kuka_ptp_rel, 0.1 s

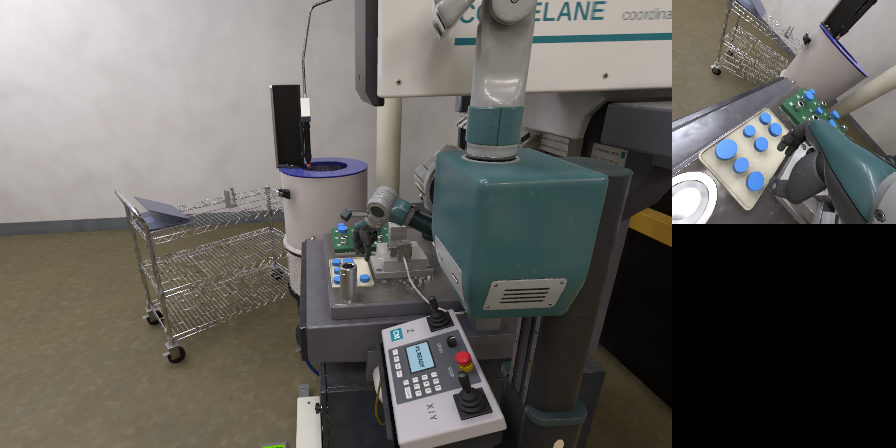R joints -39 21 58 131 20 -87 45, 185 -536 88, 0 0 -100, 29 -96 0, 39, tips 15 20 124, 24 74 126, 6 74 125, -10 40 66, -22 39 60. Torso joints 788. Base. Camera 293 559 610, -2 -93 -36, -100 3 -3

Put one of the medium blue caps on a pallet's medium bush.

PTP_REL {A1 0.03, A2 -1.23, A3 -1.49, A4 -0.70, A5 -1.53, A6 1.78, A7 0.08}
GRIP(39.1)
